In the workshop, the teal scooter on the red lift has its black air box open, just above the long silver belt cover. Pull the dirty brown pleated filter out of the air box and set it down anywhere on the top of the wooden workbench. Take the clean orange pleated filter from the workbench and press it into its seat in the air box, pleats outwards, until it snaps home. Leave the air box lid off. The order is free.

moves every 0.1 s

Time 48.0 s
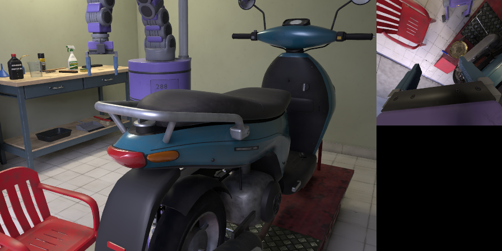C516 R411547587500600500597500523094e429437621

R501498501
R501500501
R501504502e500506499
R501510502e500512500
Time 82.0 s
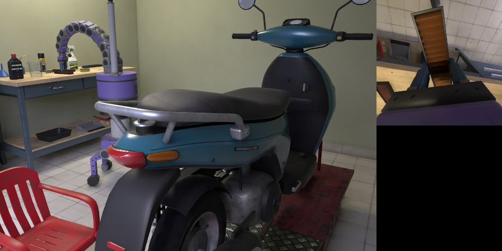C516 R206590999499600499481499402049e249493999

B508525537
B509529545
B511533552
B511536559
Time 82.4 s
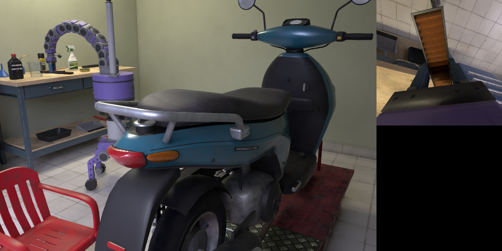C516 R192590990500600500496500400049e239492975

B512540565
B513543570
B513546574
B514549578
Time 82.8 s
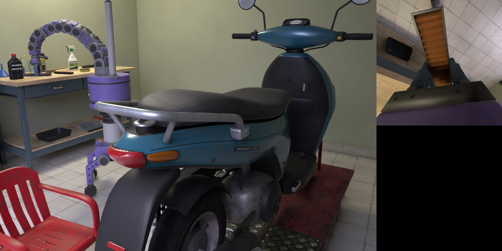C516 R182590937500600500518500402049e231492934

B514551580
B514552581
B514551581
B514550580
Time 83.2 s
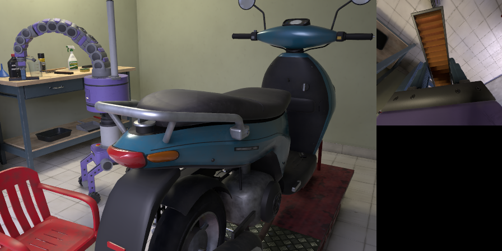C516 R185590875500600500541500409049e233492885

B513548577
B513547574
B513545571
B512541565
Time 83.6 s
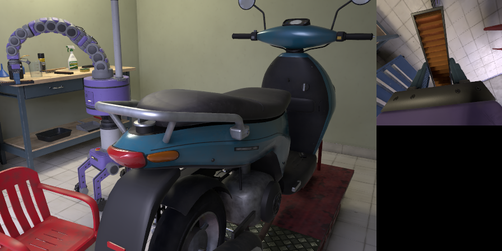C516 R200590821500600500560500420049e245493841

B511537559
B510532553
B508528545
B507523537
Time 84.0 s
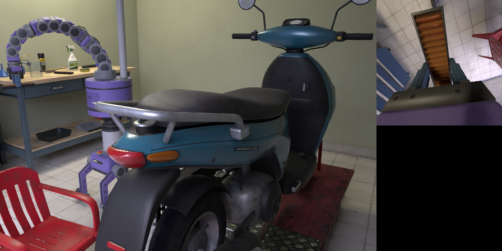C516 R218590787500600500572500430049e260493812

B506518528
B504512519
B502506510
B502502504
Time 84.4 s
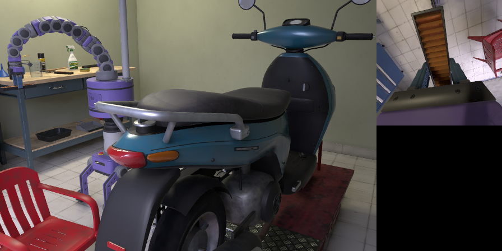C516 R225590777499600500575500434049e267493802

B504504504
B508509508
B513515513
B517520518
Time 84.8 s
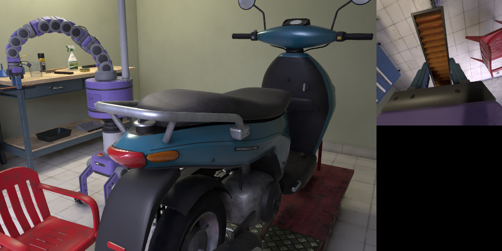C516 R227590768500600499577499436049e269493795

B521524523
B525528527
B529532531
B532536534
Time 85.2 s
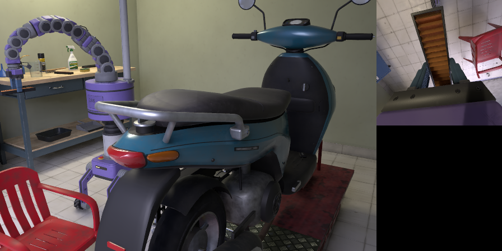C516 R241590739500600500582500443049e280492772

B535539538
B538543541
B540546544
B542549546
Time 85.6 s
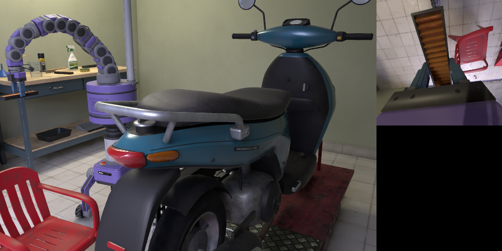C516 R264590701500600500589500454049e298492740

B544551548
B545553550
B546555551
B547555551
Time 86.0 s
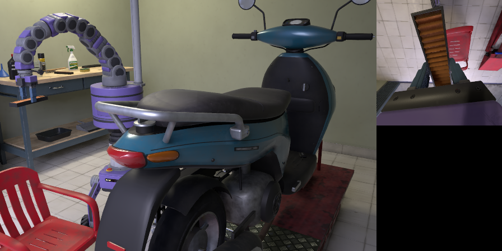C516 R298590660500600500595500469049e325492704

B548555552
B546555552
B546554551
B546553550
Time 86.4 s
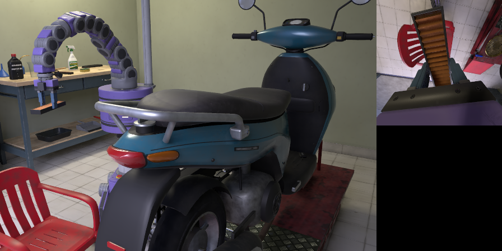C516 R340590624500600500599500484049e359492671

B544552548
B542550547
B540547545
B538543541
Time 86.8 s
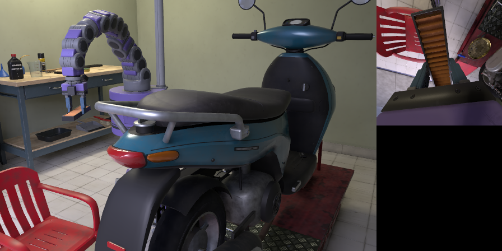C516 R381590597500600500600500498049e394493646

B536541538
B532537535
B529533532
B526529528
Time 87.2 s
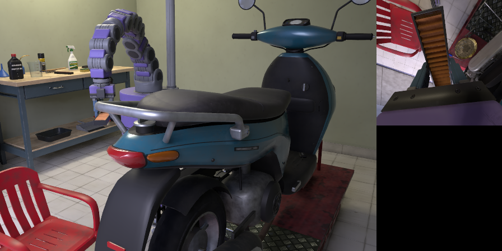C516 R414590581500600500600500508049e423493631

B522524524
B518520519
B514515515
B509510510
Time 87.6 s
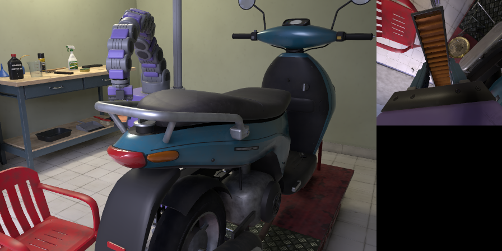C516 R432590574500600500599500514049e440493623

B505505505
hold
hold
hold
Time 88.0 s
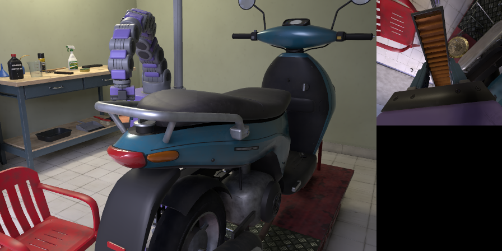C516 R433590574500600500599500514049e442493622

hold
hold
R504503499499501496500
R509508497498503492500
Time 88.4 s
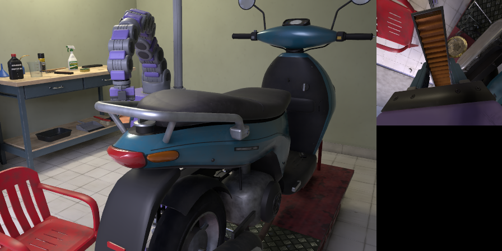C516 R434592573504600499599496513049e441493622

R514513495497505488500
R517515494497505485500
R519517493496505484500
R520517492496506483500
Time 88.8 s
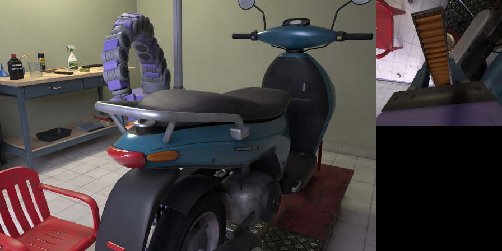C516 R441600570525596493597475506049e433498619

R520517492496507483500
R519518491495507482500
R520517492495506482500
R519516492496506482500
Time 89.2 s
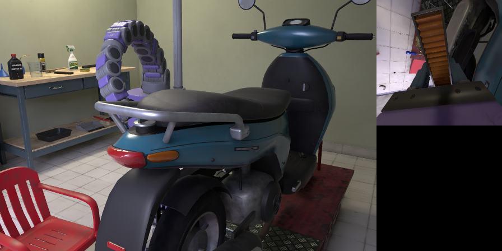C516 R449608566549586484587451499049e424509617

R519516492496506483500
R519517491495506483500
R519516491495507482500
R519516492496507482500
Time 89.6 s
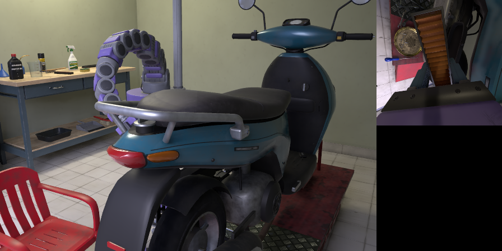C516 R457617562567569474571429495049e417524616

R518516492496507483500
R518514491495507483500
R517515491495506482500
R516516490496506482500
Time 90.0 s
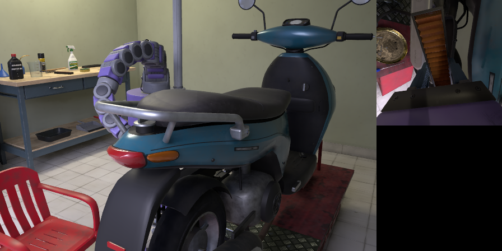C516 R465624557580548464549413494049e416543615

R517516492496507482500
R517514491495507482500
R516515491495507483500
R515516492496507483500
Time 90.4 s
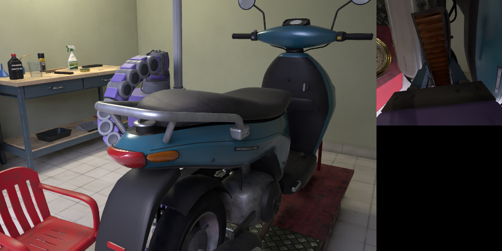C516 R472632553586524454525403495049e422564614

R515515492496507482500
R516514490495507483500
R525511485496505487500
R533507481498503490500
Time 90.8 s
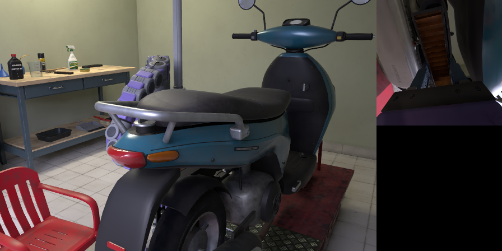C516 R481639547585503447503400499049e430586613

R533502481499502495500e522519489
R526499485e512506489
R519495489e508501491
R514496492
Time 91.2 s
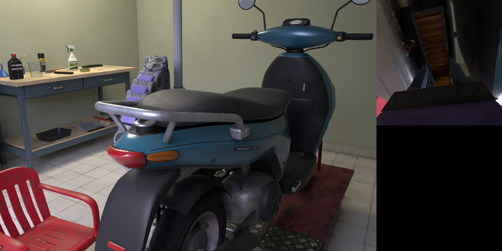C516 R491639541584500446500400500049e437590609

R509497495
R505497498
hold
hold
R503497502
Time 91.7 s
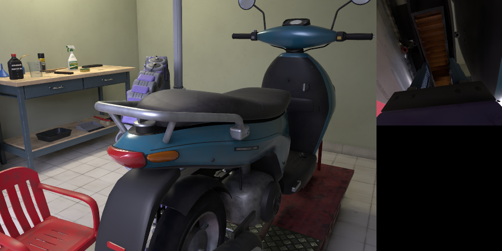C516 R493639540584500446500400499049e439591608

R505497501
R508497498
R510498496
R510498495
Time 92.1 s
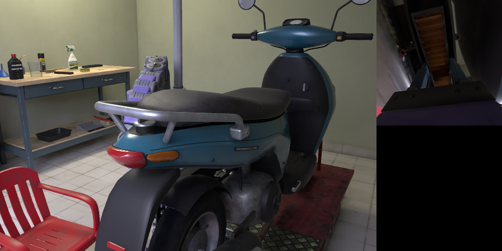C516 R496639539584500446500400499049e441591608

R510498495
R510498495
R510498495
R507497496
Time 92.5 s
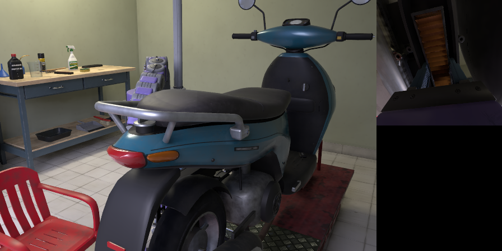C516 R500639536584500446500400499049e444592607

R505498498
R505498497
R506498496
R508498496
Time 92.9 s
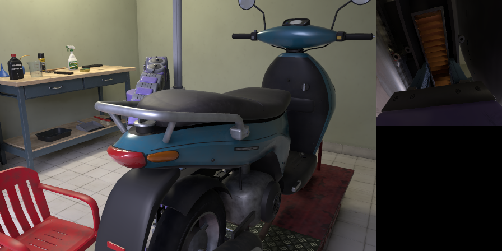C516 R500639536584500446500400499049e445593607

R509498495
hold
hold
hold
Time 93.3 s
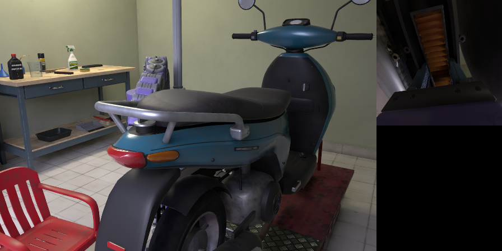C516 R501639535584500446500400499049e445593607

R504498499
R501498501500500500510
R501498502500500500504
R500498502
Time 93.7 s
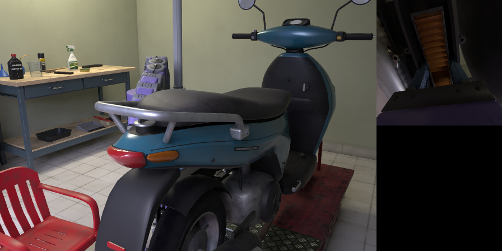C516 R501639536584500446500400499053e445592607

R495498504
R491498507
R489498508
R489499507
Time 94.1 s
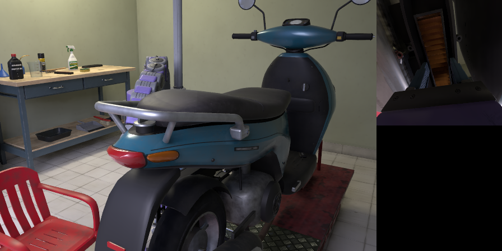C516 R497639538584500445500400499053e443591607

R489499508
R487499511
R480498515
R473498518
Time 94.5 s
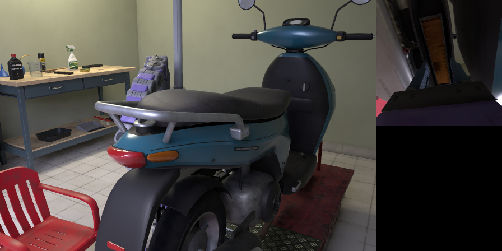C516 R490638543584500445500400499053e437589609

R469499520
R468500521
R474498518
R481498513
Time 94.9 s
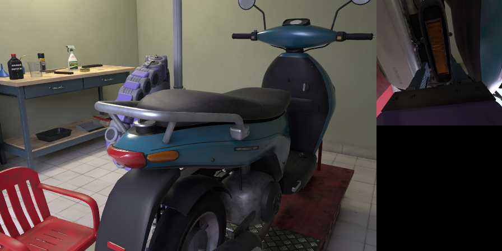C516 R478639551584500445500400499053e427587613

R490498507
R496498502499500500500
hold
R501499501
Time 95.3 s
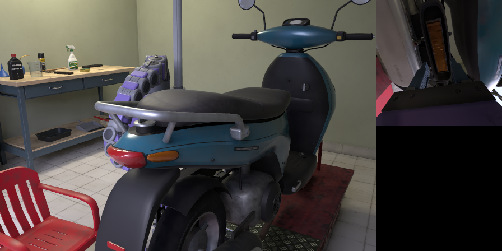C516 R476639552584500445500400500053e425587614

hold
hold
hold
hold
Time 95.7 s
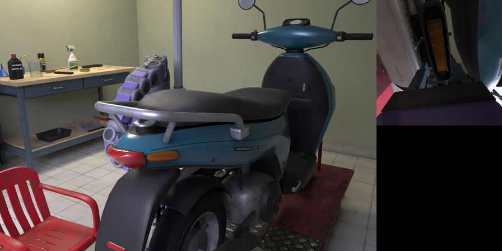C516 R476639552584500445500400500053e425587614

hold
hold
hold
hold
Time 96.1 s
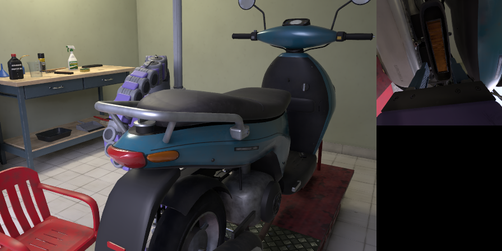C516 R476639552584500445500400500053e425587614

done
